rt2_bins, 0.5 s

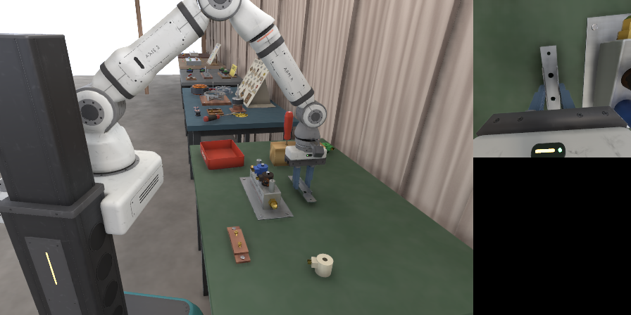R 175 -549 879, -1 0 -100, -32 95 1, 27. Base. Camera -617 -439 1310, 91 11 -41, 12 -99 2

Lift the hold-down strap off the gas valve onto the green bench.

0 128 128 118 128 128 128 157 128 128 128
